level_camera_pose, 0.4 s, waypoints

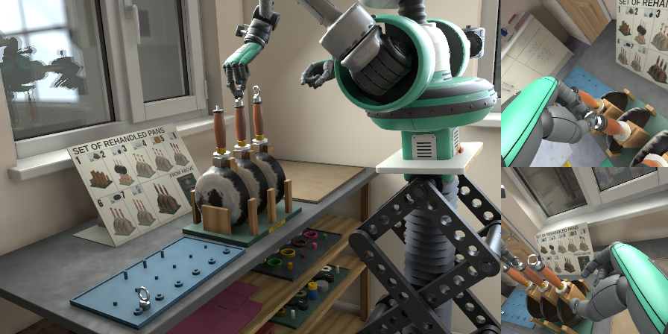R 187 107 1472, -50 47 -72, -82 0 57, 21, tips 14 22 125, 15 72 126, 6 43 74, -10 40 66, -22 39 59. L -39 112 1275, 2 100 1, 79 -2 62, 0, tips 17 -41 124, 22 -51 126, 5 -48 123, -10 -43 55, -22 -42 51. Base. Camera 490, -1 25 97, 100 6 0
R547527618450547428418500557021t500500500i500500500m500500500r500500500l500500500 L490528569502600501579498562000t500500500i500500500m500500500r500500500l500500500 B500500500

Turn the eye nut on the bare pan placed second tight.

Rl500501500 L490528568502600501596498528000t499472486i498516493m500507496l501501501
